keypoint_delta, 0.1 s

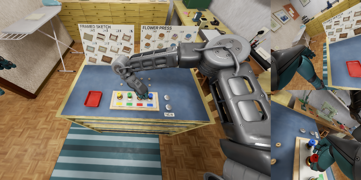R 30 488 274, 0 100 0, 83 0 -56, 33, tips 15 23 124, 24 70 126, 6 71 125, -10 40 66. L -412 218 185, 0 100 0, 41 0 -91, 96, tips 15 12 123, 21 -106 124, 4 -106 125, -13 -107 122. Base. Head -24 58. Camera 1431, 0 85 53, 100 0 0

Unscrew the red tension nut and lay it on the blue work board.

R500500500517500521483500479t500499500i500500500m500500500r500500499 L500500500 B500500500
